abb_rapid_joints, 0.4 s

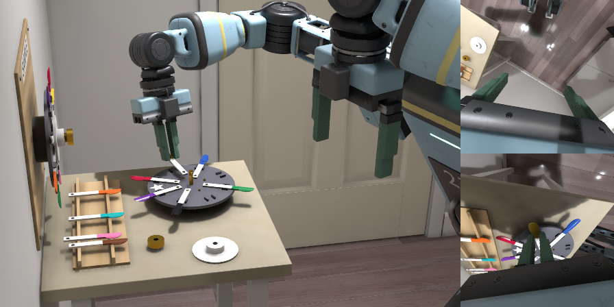R joints 2 95 32 92 111 -89 -87, 435 -525 63, -1 29 -96, -100 -3 0, 11. L joints 159 16 -87 80 -58 107 -111, 474 53 322, 0 0 -100, 0 100 0, 110. Torso joints 301. Base. Camera 1056 701 735, -47 -76 -44, -85 53 0
T_ROB_R: MoveAbsJ [2.1,95.4,31.8,92.2,111.2,-88.6,-86.7], vmax, fine, tool0;
T_ROB_R: g_MoveTo 10.5;
T_ROB_L: MoveAbsJ [159.0,15.9,-87.4,79.5,-57.8,107.0,-110.6], vmax, fine, tool0;
T_ROB_L: g_MoveTo 110.0;
Set_torso [300.8];
Set_base [0.0,0.0,0.0];

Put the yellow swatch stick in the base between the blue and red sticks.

T_ROB_R: MoveAbsJ [2.1,95.1,31.6,92.4,111.0,-88.3,-86.2], vmax, fine, tool0;
T_ROB_R: g_MoveTo 8.0;
Set_base [0.1,-0.1,0.0];
